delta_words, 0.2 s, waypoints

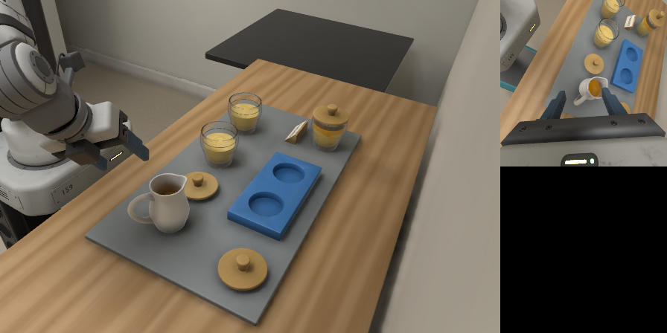R -187 412 524, 32 83 46, 94 -34 -3, 67. Camera 1394, 4 62 78, 100 -6 0

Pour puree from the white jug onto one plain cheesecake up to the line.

R left 1 down 15 near 8 tipaway 12 cw 15 close 7
